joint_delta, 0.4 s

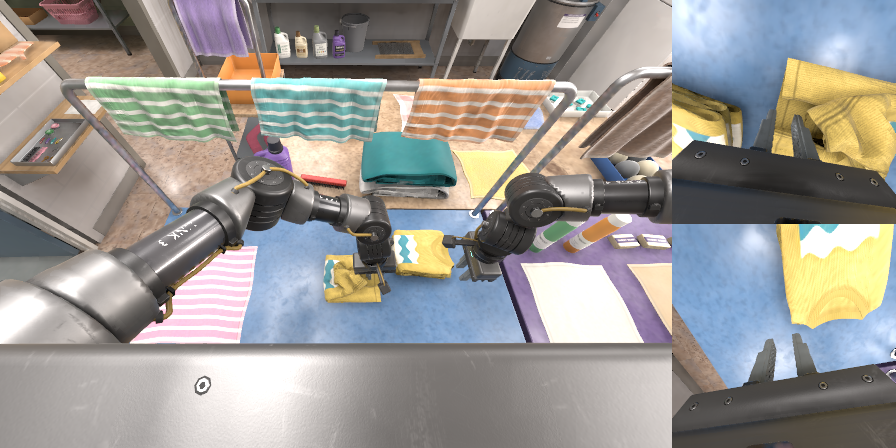R joints 80 52 -116 120 -63 -22 65, 371 -341 981, 0 -1 -100, 100 -1 0, 24. L joints 68 -15 -116 70 -55 -13 -5, 392 -118 893, 0 -15 -99, 1 99 -15, 22. Torso joints 944. Base. Head 0 58. Camera 119 -1 1625, 53 0 -85, 0 -100 0

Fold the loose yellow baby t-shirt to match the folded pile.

L496481506473507508492500 B500500500 E500500
